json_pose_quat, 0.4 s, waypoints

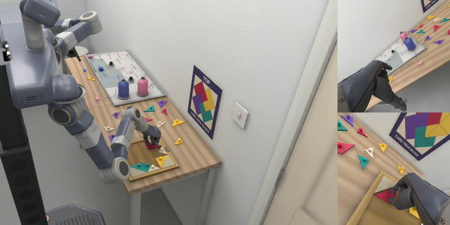R 480 -64 31, -2 0 -100, 100 -4 -2, 1, tips 15 35 124, 16 58 125, 7 44 67, -10 42 59, -21 40 54. L 238 563 221, 0 0 -100, -100 0 0, 72, tips 15 12 123, 15 -106 124, 6 -44 74, -10 -40 66, -22 -39 60. Base. Camera -54 -1153 1094, 40 71 -58, 89 -44 8
{"right": {"position": [0.480, -0.064, 0.031], "rotation": [0.006, -0.721, -0.693, 0.005], "gripper": 0.001, "thumb": [0.015, 0.035, 0.124], "index": [0.016, 0.058, 0.125], "middle": [0.007, 0.044, 0.067], "ring": [-0.010, 0.042, 0.059], "little": [-0.021, 0.040, 0.054]}, "left": {"position": [0.238, 0.563, 0.221], "rotation": [0.001, 0.707, -0.707, -0.001], "gripper": 0.072, "thumb": [0.015, 0.012, 0.123], "index": [0.015, -0.106, 0.124], "middle": [0.006, -0.044, 0.074], "ring": [-0.010, -0.040, 0.066], "little": [-0.022, -0.039, 0.060]}, "base": [0.000, 0.000, 0.000]}

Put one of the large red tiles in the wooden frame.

{"right": {"position": [0.484, -0.063, 0.029], "rotation": [0.006, -0.721, -0.693, 0.004], "thumb": [0.015, 0.034, 0.125], "index": [0.016, 0.059, 0.125], "ring": [-0.010, 0.041, 0.060], "little": [-0.020, 0.040, 0.055]}, "left": {"position": [0.238, 0.563, 0.222], "middle": [0.006, -0.043, 0.075], "little": [-0.021, -0.039, 0.060]}}
